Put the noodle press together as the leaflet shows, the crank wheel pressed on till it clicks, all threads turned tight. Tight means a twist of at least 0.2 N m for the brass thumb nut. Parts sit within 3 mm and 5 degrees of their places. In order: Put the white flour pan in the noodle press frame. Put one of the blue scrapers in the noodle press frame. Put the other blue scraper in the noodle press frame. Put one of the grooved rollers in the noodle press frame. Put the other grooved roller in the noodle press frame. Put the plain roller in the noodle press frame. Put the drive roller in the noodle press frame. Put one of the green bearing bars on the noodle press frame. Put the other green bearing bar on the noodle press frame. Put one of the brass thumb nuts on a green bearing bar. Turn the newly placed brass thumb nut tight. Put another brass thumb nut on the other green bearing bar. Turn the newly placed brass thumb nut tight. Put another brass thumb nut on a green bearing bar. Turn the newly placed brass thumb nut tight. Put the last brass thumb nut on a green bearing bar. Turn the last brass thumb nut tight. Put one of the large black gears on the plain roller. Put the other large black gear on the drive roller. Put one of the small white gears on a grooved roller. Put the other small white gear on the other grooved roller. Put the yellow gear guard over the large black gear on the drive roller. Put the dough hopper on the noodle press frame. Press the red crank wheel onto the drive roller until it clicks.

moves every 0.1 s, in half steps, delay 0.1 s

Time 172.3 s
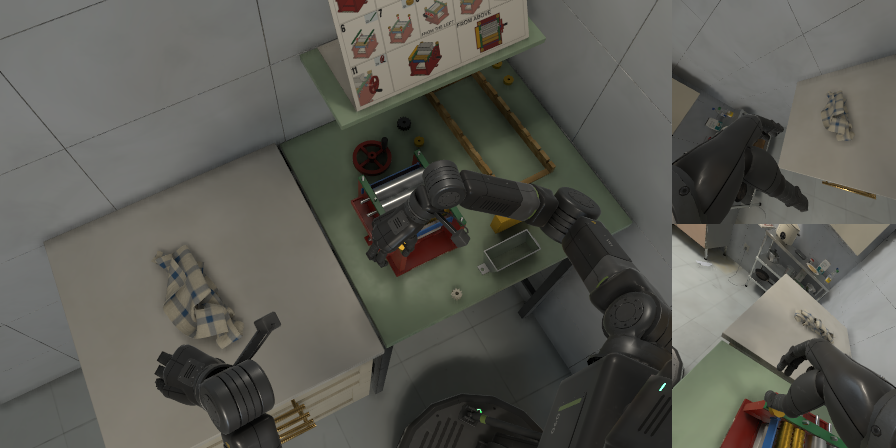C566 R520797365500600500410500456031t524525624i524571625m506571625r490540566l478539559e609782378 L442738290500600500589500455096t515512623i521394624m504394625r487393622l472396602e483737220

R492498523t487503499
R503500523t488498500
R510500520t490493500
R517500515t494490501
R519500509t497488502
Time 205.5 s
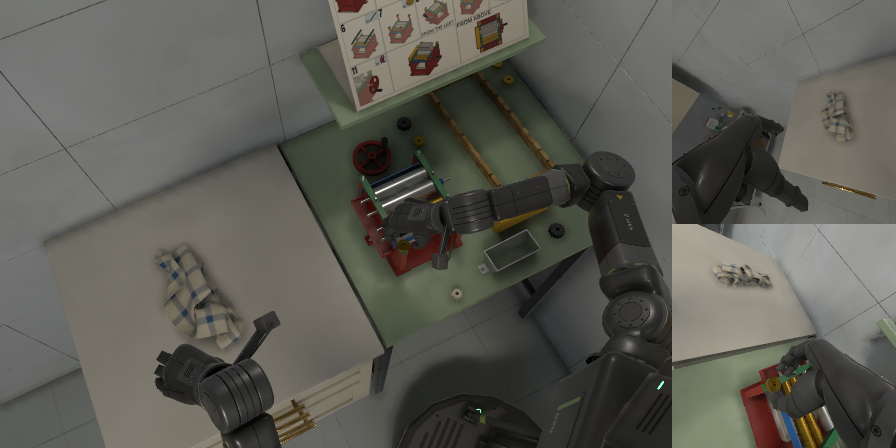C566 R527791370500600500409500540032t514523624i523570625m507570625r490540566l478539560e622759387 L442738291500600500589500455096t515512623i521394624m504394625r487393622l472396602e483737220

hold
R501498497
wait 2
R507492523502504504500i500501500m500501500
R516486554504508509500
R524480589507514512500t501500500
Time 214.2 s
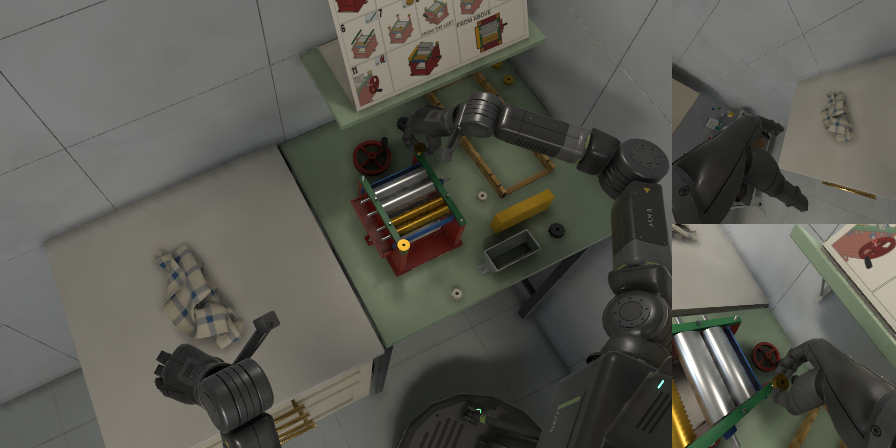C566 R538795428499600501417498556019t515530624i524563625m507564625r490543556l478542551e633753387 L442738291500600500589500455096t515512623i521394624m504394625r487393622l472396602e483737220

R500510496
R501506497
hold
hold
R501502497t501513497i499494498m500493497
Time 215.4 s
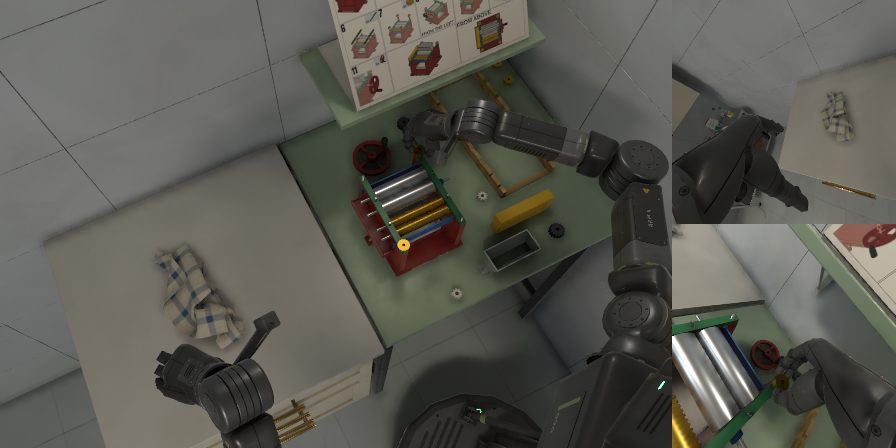C566 R538797428498600501426498567018t514530624i524562625m506564625r490543556l478542551e632754387 L442738291500600500589500455096t515512623i521394624m504394625r487393622l472396602e483737220

R502500499500560500500t502514496i499495498
R502500499499562498500t503512497i499495499m500493498
R502500499499562498500t503511497i499496499m500494498
R501502497502556499500m500493498
R501502497502544499500t501509498m499494498
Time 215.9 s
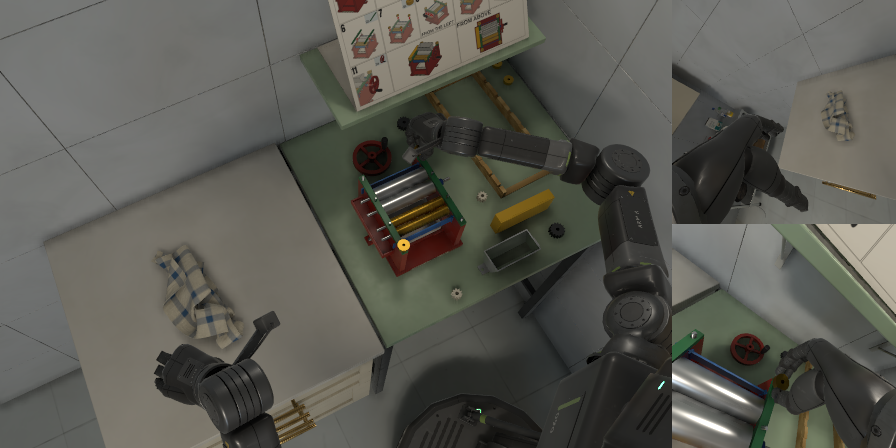C566 R538797428499600501463498593019t515530624i524563625m507565625r490543556l478542551e626757387 L442738291500600500589500455096t515512623i521394624m504394625r487393622l472396602e483737220

R501500497500530500500t501507498i499497499m500496498
R501500497499516498500t500502500i500499500m500498500
Rt500499500i500501500m500501500
R503500497t500499500i500502500m500501500
Rt500498500i500502500m500502500
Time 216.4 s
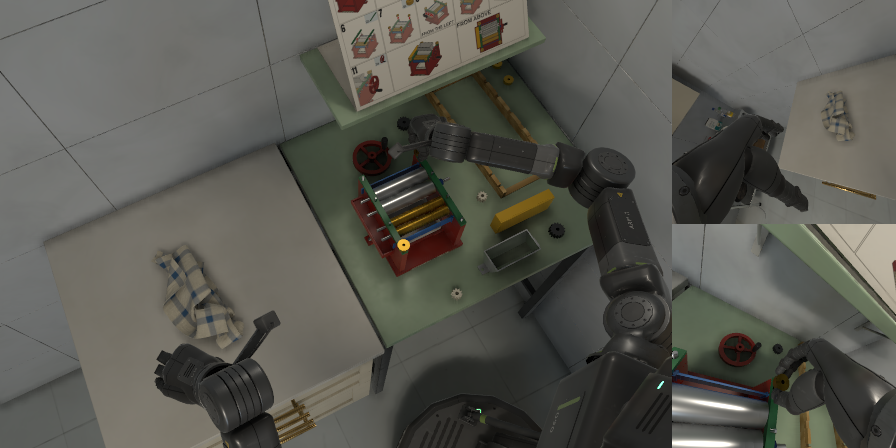C566 R538797428500600502480498598021t515528625i524564625m507566625r490543556l478542551e620760387 L442738291500600500589500455096t515512623i521394624m504394625r487393622l472396602e483737220

Rt500498500i500503500m500502500
Rt500495500i500505500m500505500r500499501l500499501
Ri500505500m500504500r500500503l500500503
Rr500499504l500499504
Rr500496505l501497504
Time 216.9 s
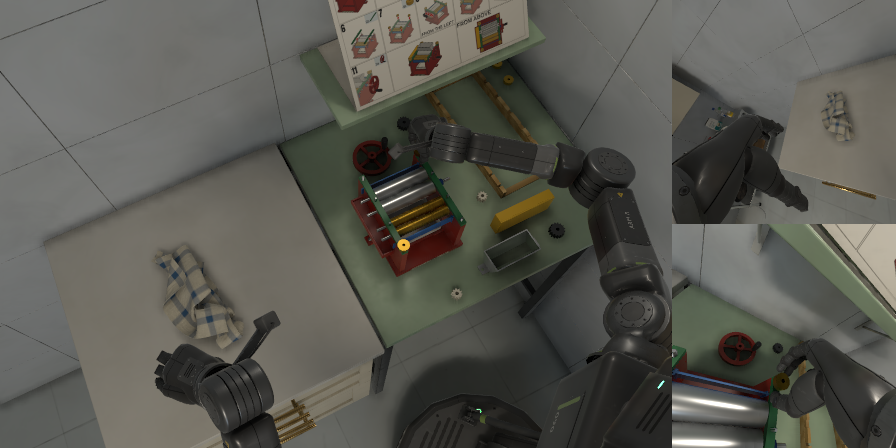C566 R538797428500600502480498598032t515524625i524570625m507571625r490543558l478542553e620760387 L442738291500600500589500455096t515512623i521394624m504394625r487393622l472396602e483737220

Rr500498506l501497504
R502496499498500501500
R502494499498498501500r500501503
R502494499498488501500r500500502l500500502
R502494499498474501500
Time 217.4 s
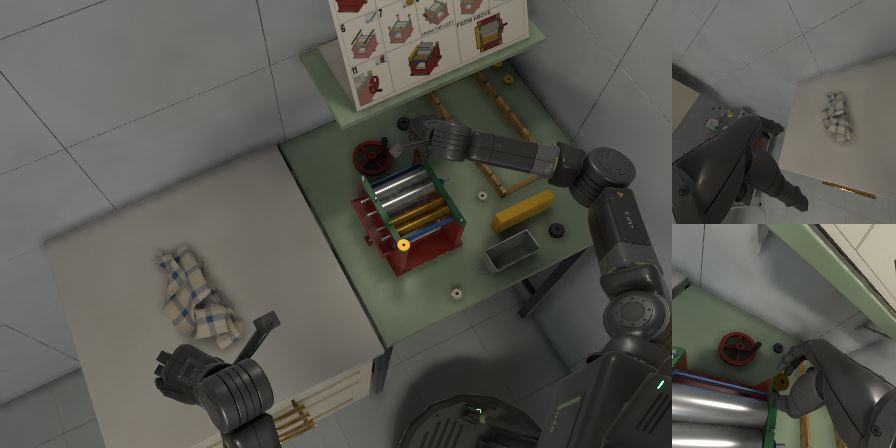C566 R538797429500600501479499598033t515523624i524570625m507571625r490541565l479538558e621760387 L442738291500600500589500455096t515512623i521394624m504394625r487393622l472396602e483737220

R504496498498454501500
R503496497500440500500
R503496497500432500500
R501496497501432502500
R501496497501436502500
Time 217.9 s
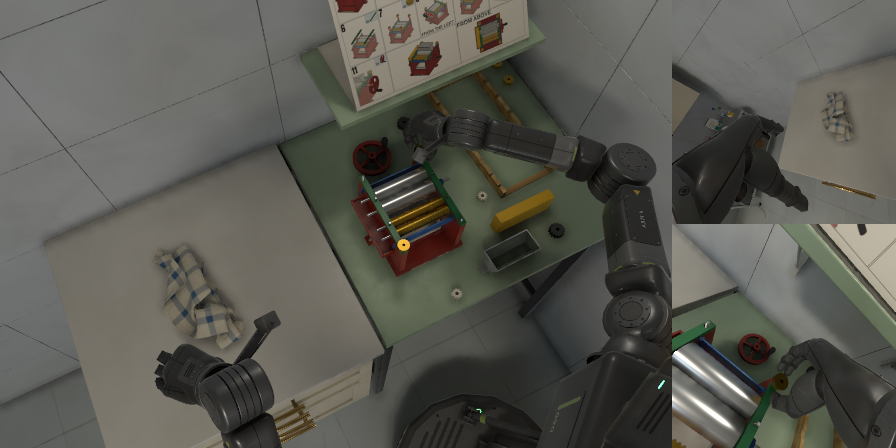C566 R538797429500600500439500579033t515523624i524571625m507571625r490540566l478538559e628756387 L442738291500600500589500455096t515512623i521394624m504394625r487393622l472396602e483737220

R498496496501444502500
R487496495500464500500
R475498493500484500500e477508503
R471498497e469508504
R476496504
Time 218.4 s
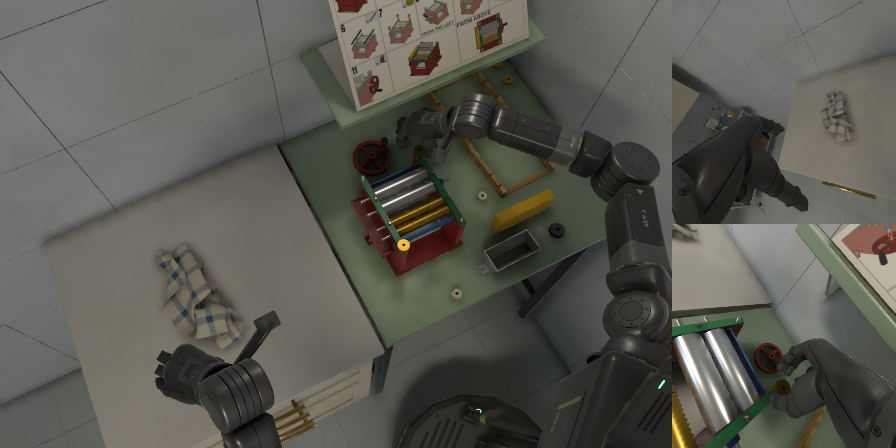C566 R535797428500600500417500555034t515522625i524571625m507571625r490540566l478538559e629755387 L442738291500600500589500455096t515512623i521394624m504394625r487393622l472396602e483737220

R480496508
R483498511t500507499
R486498514t499509499
R492498518t497511498
R500498520t495512498
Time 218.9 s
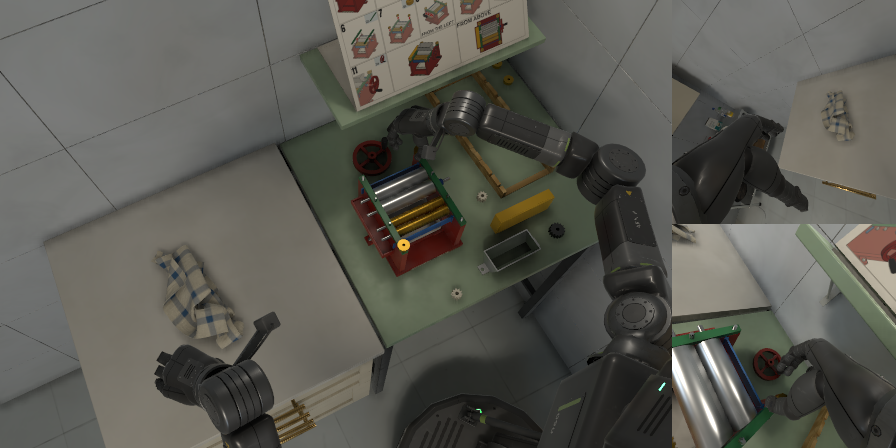C566 R531797430500600499417500555039t520517625i524570625m507571625r490540566l478538559e623757388 L442738290500600500589500455096t515512623i521394624m504394625r487393622l472396602e483737220

R507498521t493510498
R515496520t490509498
R520496518t488505499
R524498510t490498500
R525500503t493494501
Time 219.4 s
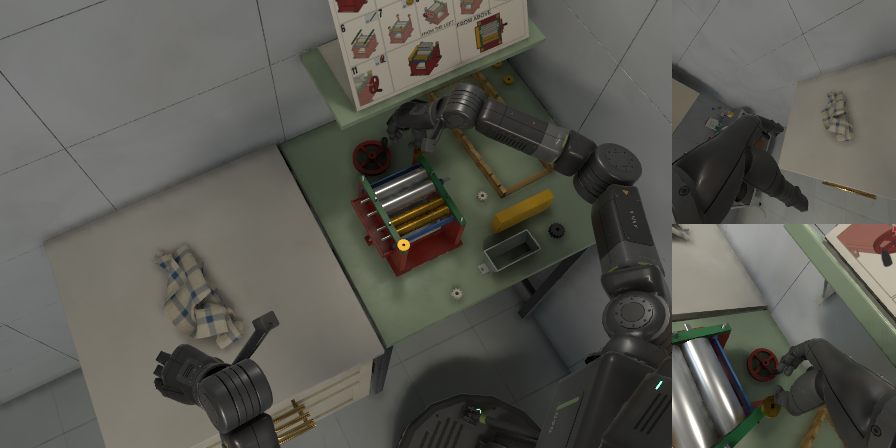C566 R531796434499600500417500555022t514534622i524571625m507571625r490540566l478538559e622757388 L442738291500600500589500455096t515512623i521394624m504394625r487393622l472396602e483737220

R522500495t496491502
R519500488t498488503
R515500483t501487503
R510500478t503487502
R505500476t506490502
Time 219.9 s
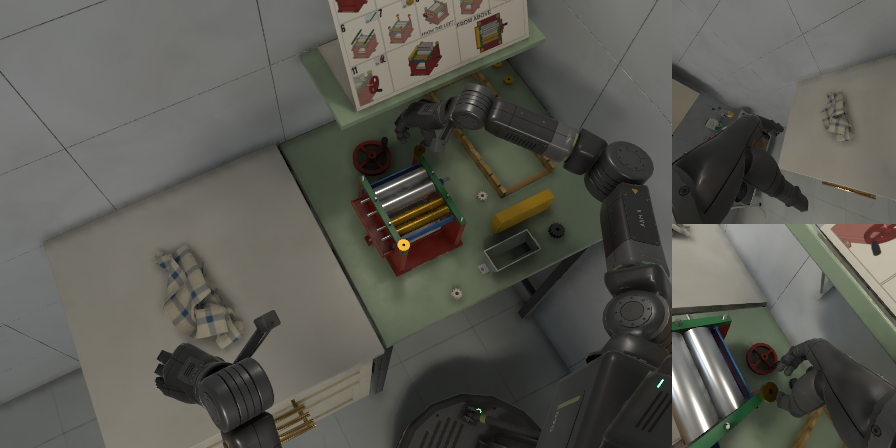C566 R536797434500600500417500555031t507525624i524571625m507571625r490540566l478538559e627756388 L442738291500600500589500455096t515512623i521394624m504394625r487393622l472396602e483737220

R499498477t508493501
R492498480t509497501
R486498482t508501500
R485498489t505504500
R485498495t503507499
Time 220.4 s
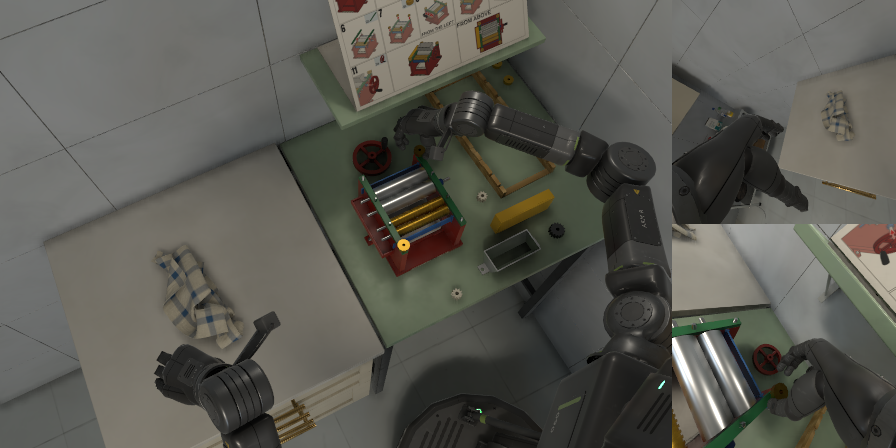C566 R534797429500600500417500555041t516515625i524571625m507571625r490540566l478538559e628756387 L442738290500600500589500455096t515512623i521394624m504394625r487393622l472396602e483737220

R486498502t501507499
R487498505t499508499
R489496511t498510499
R494496516t497510499
R499498518t495511498
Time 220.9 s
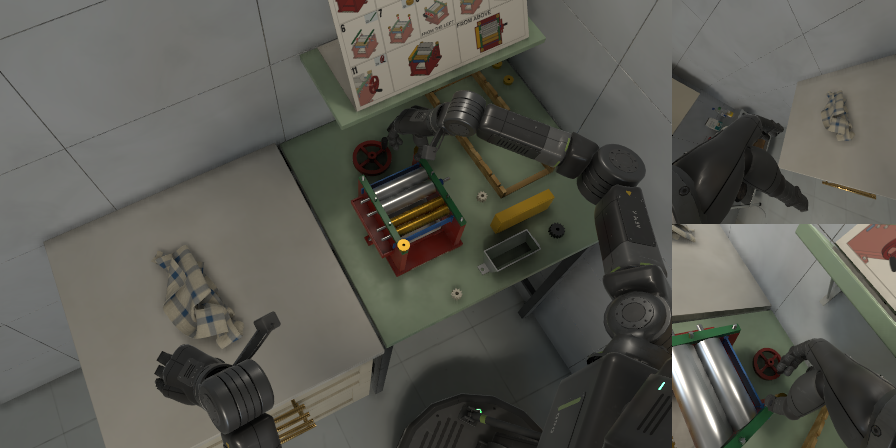C566 R530797430500600499417500555036t521520625i524571625m507571625r490540566l478538559e623758388 L442738290500600500589500455096t515512623i521394624m504394625r487393622l472396602e483737220

R506498519t493509498
R513498521t490507499
R520498516t489502500
R524498510t490497501
R525498503t492492501
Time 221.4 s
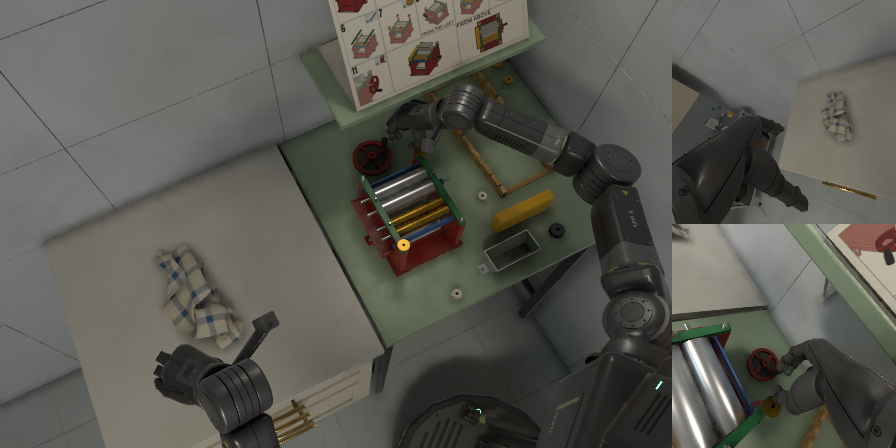C566 R532797434499600500417500556021t514535622i524571625m507571625r490540566l478538559e623757388 L442738291500600500589500455096t515512623i521394624m504394625r487393622l472396602e483737220

R524500494t495489502
R519500488t498487502
R515500483t501486502
R510500478t503487502
R503500477t506489502
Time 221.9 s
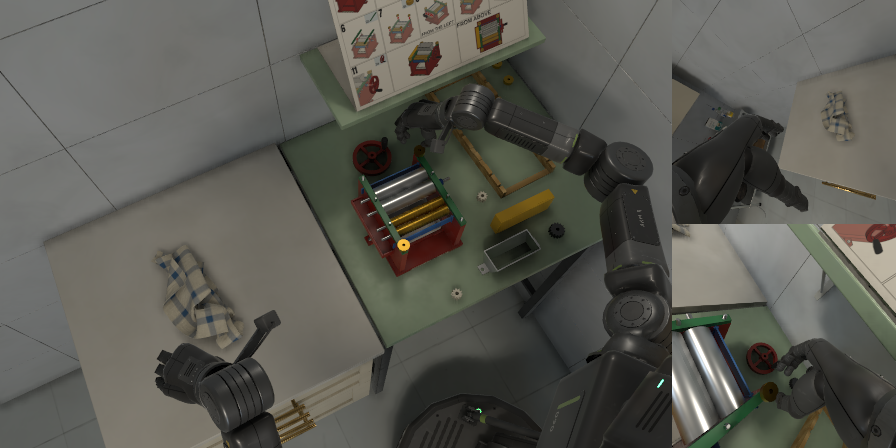C566 R536797434500600500417500555032t507524623i524571625m507571625r490540566l478538559e627756388 L442738291500600500589500455096t515512623i521394624m504394625r487393622l472396602e483737220

R499498477t508493501
R492496480t508498501
R489496485t506502500
R485498491t504504500
R486498497t502506499
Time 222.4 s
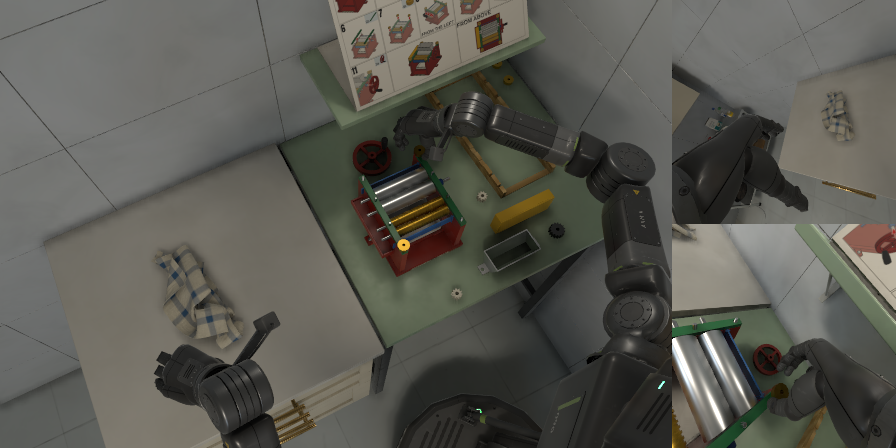C566 R534797429500600500417500555041t517515625i524571625m507571625r490540566l478538559e628756387 L442738290500600500589500455096t515512623i521394624m504394625r487393622l472396602e483737220

R486496502t500507499
R484496504t500509499
R487496510t498511499
R492496516t497512499
R500498520t495512499
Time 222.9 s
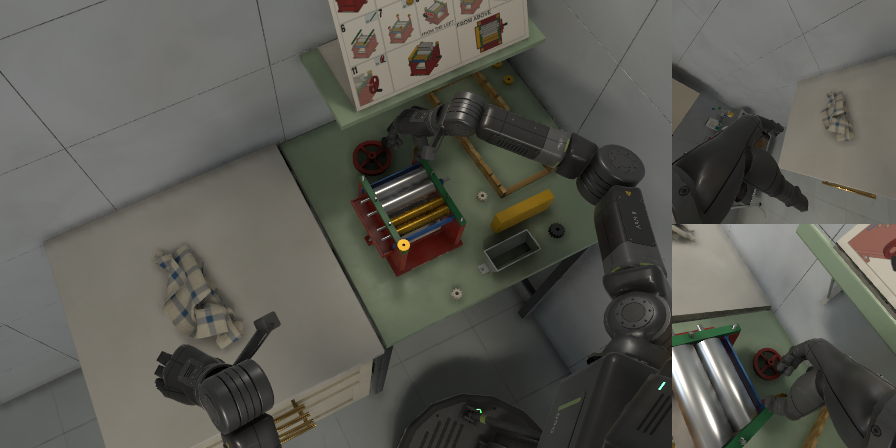C566 R531797430500600499417500555038t521518625i524571625m507571625r490540566l478538559e623758388 L442738290500600500589500455096t515512623i521394624m504394625r487393622l472396602e483737220

R507498521t493510498
R514498518t491506499
R520498516t490501499
R524500510t491496500
R525500503t493492501
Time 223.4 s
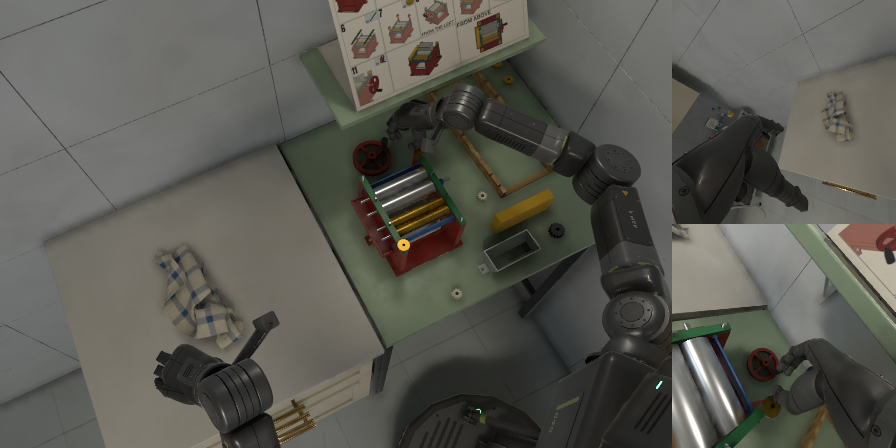C566 R532797435499600500417500556022t514534622i524571625m507571625r490540566l478538559e623758388 L442738291500600500589500455096t515512623i521394624m504394625r487393622l472396602e483737220

R523500493t495489502
R519500488t498487503
R515500483t501486503
R511500480t504487502
R506498482t506490501
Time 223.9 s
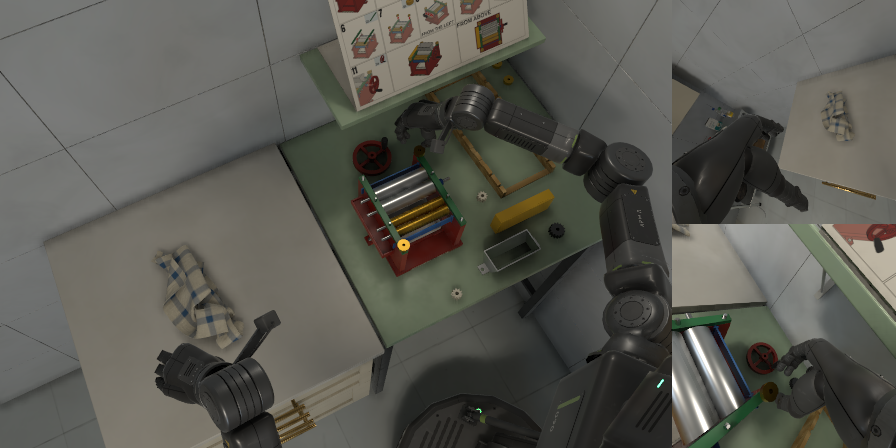C566 R536797434500600500417500555032t507524624i524571625m507571625r490540566l478538559e627756388 L442738291500600500589500455096t515512623i521394624m504394625r487393622l472396602e483737220

Rt508494501
Rt507499501
Rt505502500
R501498497t504504500
Rt504506499
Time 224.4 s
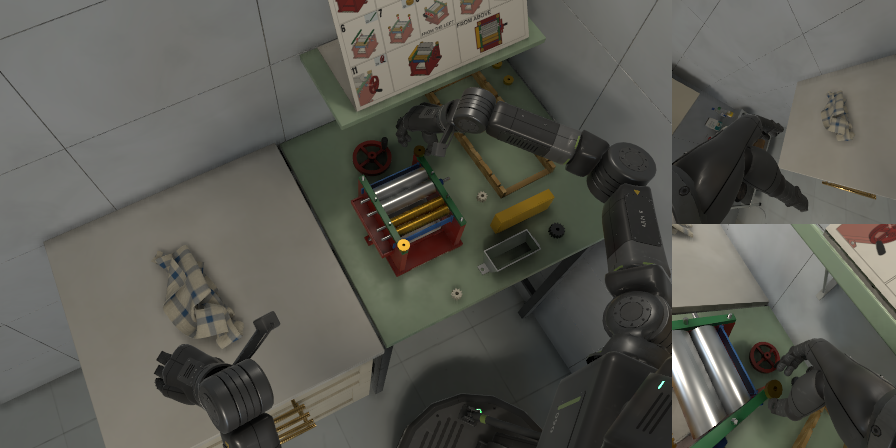C566 R536797432500600500417500555040t515515625i524571625m507571625r490540566l478538559e628756387 L442738291500600500589500455096t515512623i521394624m504394625r487393622l472396602e483737220

R500498496t503507499
R498496490t503508499
R494496485t503508499
R489496483t503509499
R484496483t503510499
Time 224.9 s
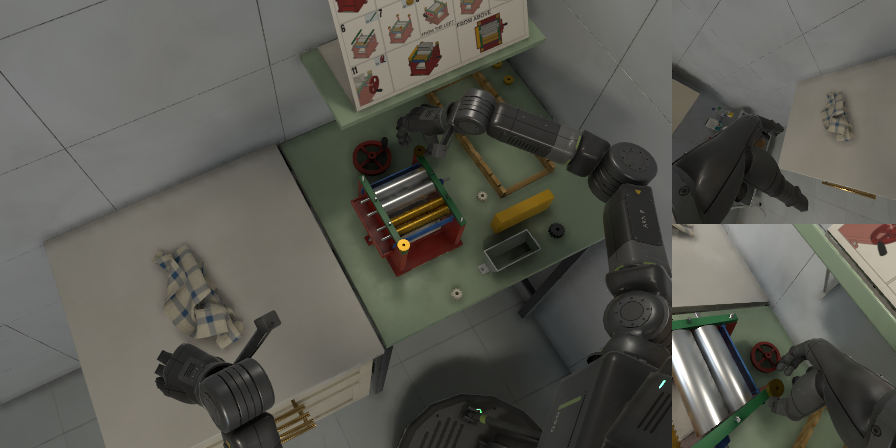C566 R536797431500600500417500555038t515517625i524571625m507571625r490540566l478538559e628756387 L442738291500600500589500455096t515512623i521394624m504394625r487393622l472396602e483737220

R482496488t503511499
R480496493t503512499
R481496501t502513499
R482496508t500513498
R488498514t498511498
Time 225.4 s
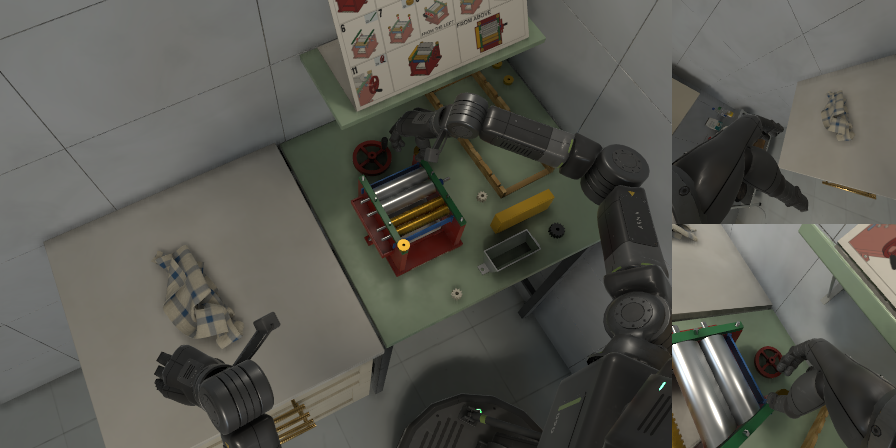C566 R532797429500600499417500555033t520523625i524571625m507571625r490540566l478538559e625757387 L442738290500600500589500455096t515512623i521394624m504394625r487393622l472396602e483737220

R494498518t496508498
R503496518t495504499
R508496518t494500500
R512498514t493496501
R515498511t493493501
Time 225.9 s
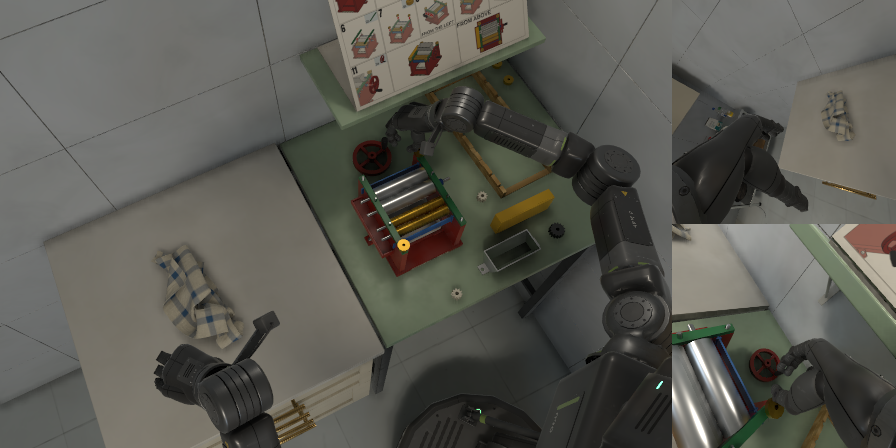C566 R530797433499600500417500555023t518533623i524571625m507571625r490540566l478538559e622758388 L442738291500600500589500455096t515512623i521394624m504394625r487393622l472396602e483737220

R520498507t494491501
R524500501t495489502
R524500494t496486502
R521502489t498483503
R516502482t500481503
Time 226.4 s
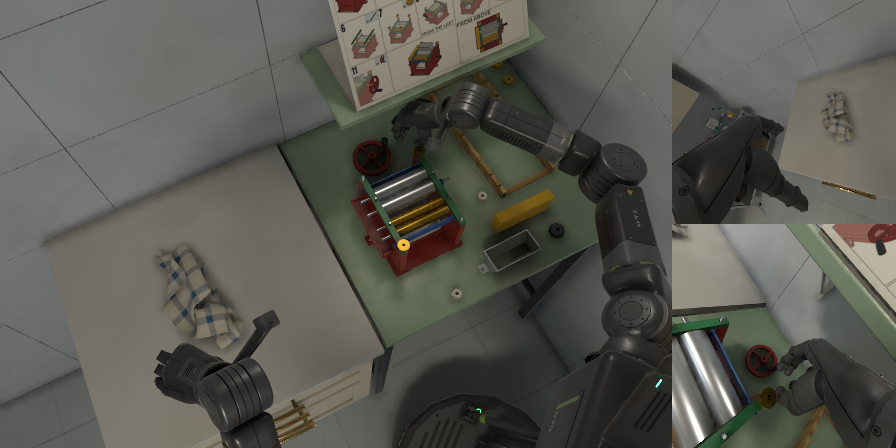C566 R535797435499600500417499556025t510530623i524571625m507571625r490540566l478538559e626757388 L442738291500600500589500455096t515512623i521394624m504394625r487393622l472396602e483737220

R511502476t503483503
R503500475t506489501
R498498479t506496500
R493498483t503505500
R490498487t501508500
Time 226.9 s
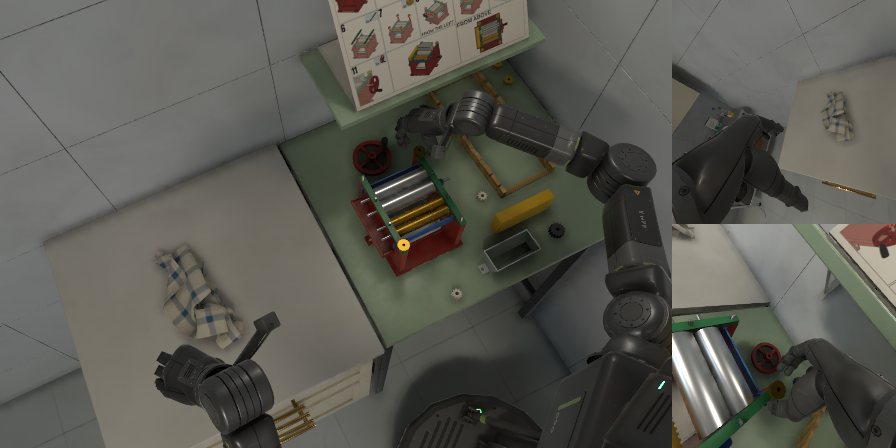C566 R535798430500600500417500555042t514514625i524571625m507571625r490540566l478538559e628756387 L442738290500600500589500455096t515512623i521394624m504394625r487393622l472396602e483737220

R488498492t500508500
R485496495t501509499
R480496500t502510499
R478496505t502512498
R479496513t501514498
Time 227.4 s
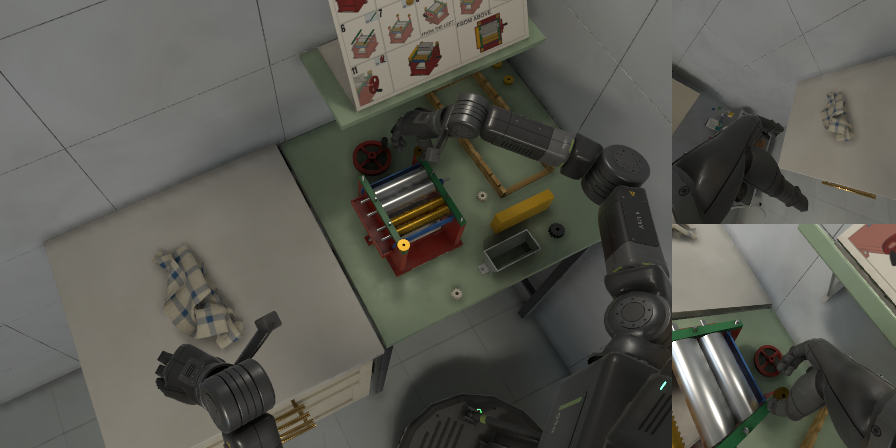C566 R532798429500600499417500555041t517515625i524571625m507571625r490540566l478538559e624758387 L442738290500600500589500455096t515512623i521394624m504394625r487393622l472396602e483737220

R484498520t499516498
R491498525t496513498
R500496526t495508498
R511496521t496501499
R518494516t499494501
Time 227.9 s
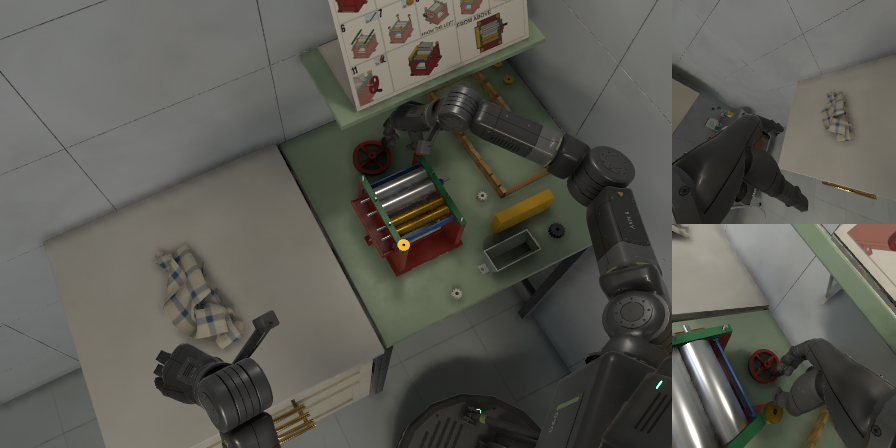C566 R529798434500600499417500555025t515531623i524571625m507571625r490540566l478538559e620759387 L442738291500600500589500455096t515512623i521394624m504394625r487393622l472396602e483737220

R523496508t500492502
R524496501
R525498492t500494501
R524500484t500492501
R525500477t501491502
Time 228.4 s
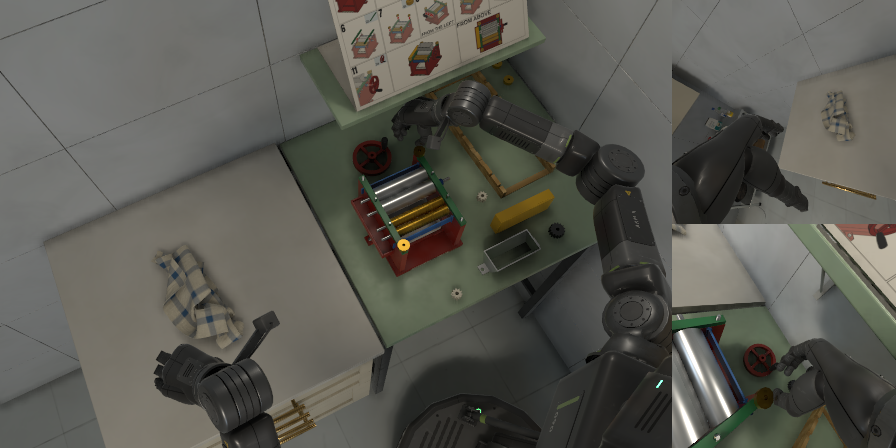C566 R535798436500600500417500555028t514528623i524571625m507571625r490540566l478538559e625757387 L442738291500600500589500455096t515512623i521394624m504394625r487393622l472396602e483737220

R524500468t502491502e534482499
R515498463t503492501
R506498463t502497500
R502498473t500502499
Rt500504499
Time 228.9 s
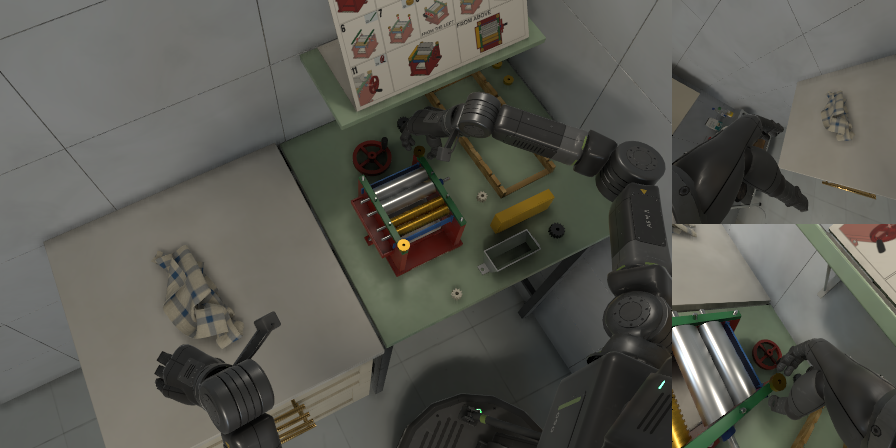C566 R538798429500600500417500555037t515519625i524571625m507571625r490540566l478538559e632754387 L442738290500600500589500455096t515512623i521394624m504394625r487393622l472396602e483737220

hold
hold
hold
hold
hold
R486494493
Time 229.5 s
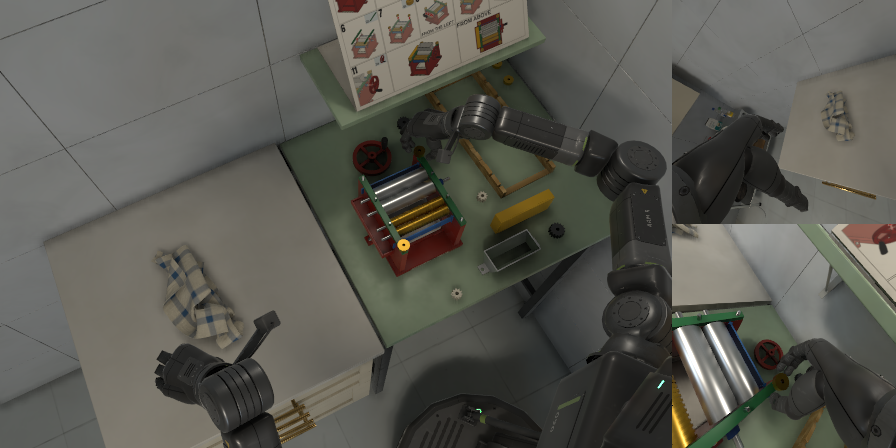C566 R538798429500600500417500555034t516522624i524571625m507571625r490540566l478538559e632754387 L442738291500600500589500455096t515512623i521394624m504394625r487393622l472396602e483737220

R473492492
R465492495
R468494502
R473496507t499502500
R476496510502500499500
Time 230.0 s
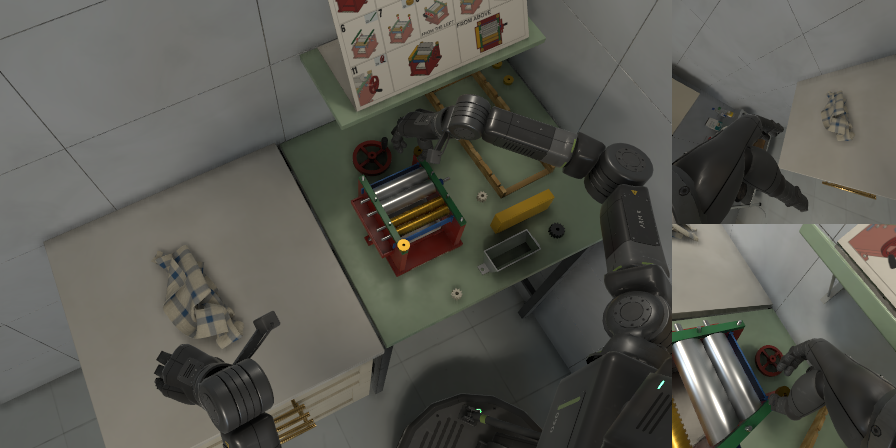C566 R532797428500600499417500555037t516518624i524571625m507571625r490540566l478538559e625758388 L442738291500600500589500455096t515512623i521394624m504394625r487393622l472396602e483737220

R484498518t498506500
R490498522t497507500
R499498524t497506499
R508496525t495504499
R516496522
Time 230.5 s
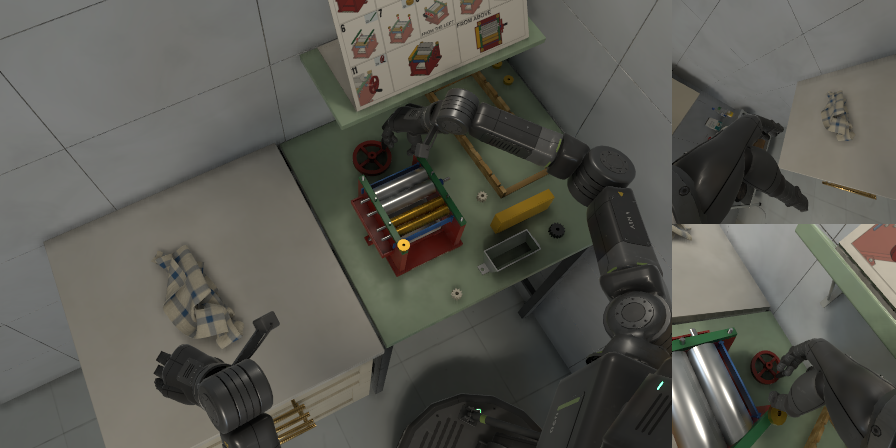C566 R528797432500600500417500556031t517525625i524571625m507571625r490540566l478538559e620759388 L442738291500600500589500455096t515512623i521394624m504394625r487393622l472396602e483737220

R520496516
R525496507t499498500
R526496500t501497501
R525496492t502496501
R522498484t502495501
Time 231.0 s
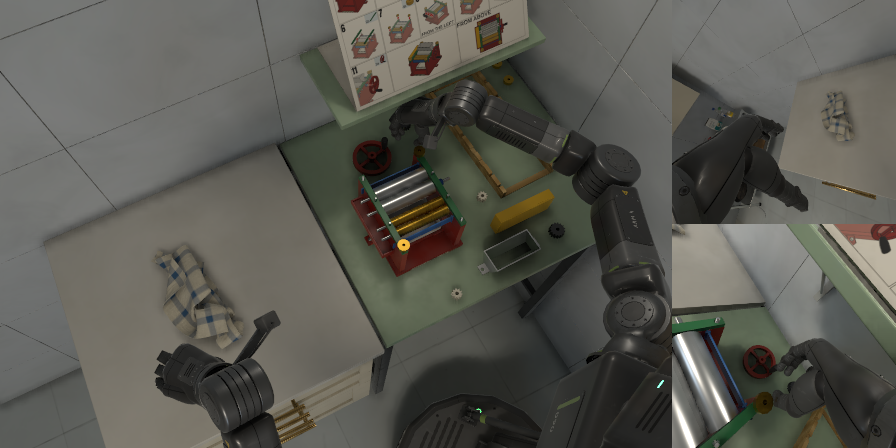C566 R533797437500600500417500556029t513527624i524571625m507571625r490540566l478538559e623758388 L442738291500600500589500455096t515512623i521394624m504394625r487393622l472396602e483737220

R517498478
R513498473t503495501
R504498468t504495501
R495496467t505495500
R485498469t506497500
